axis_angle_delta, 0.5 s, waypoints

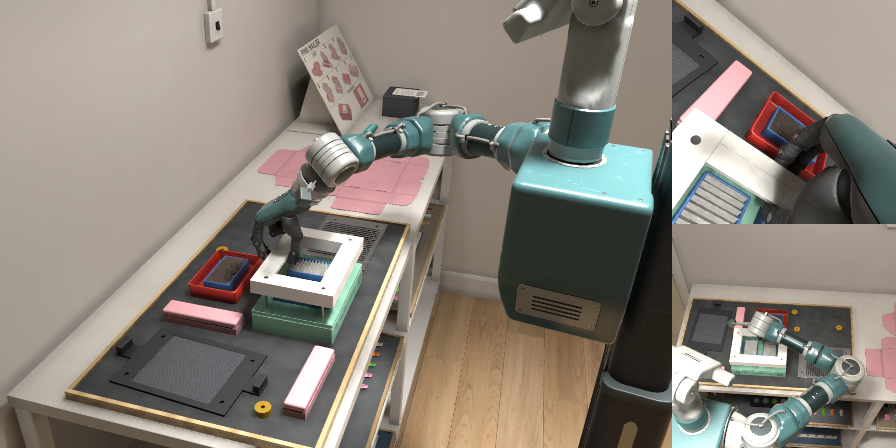R 529 -47 114, -5 0 -100, 99 14 -5, 27, tips 15 25 124, 23 67 126, 6 67 125, -10 42 57, -22 41 51. Base. Camera 20 855 743, 35 -81 -48, -91 -41 2

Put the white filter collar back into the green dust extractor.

position: 0.0 0.0 -3.0; rotation: 0.56 0.79 0.24 0.1; gripper: 1.2; thumb: 0.1 1.2 -0.3; index: -0.1 -0.7 -0.2; middle: 0.0 -0.6 -0.2; ring: 0.0 -0.1 0.0; little: 0.1 -0.1 0.1
base: 0.0 0.0 0.0
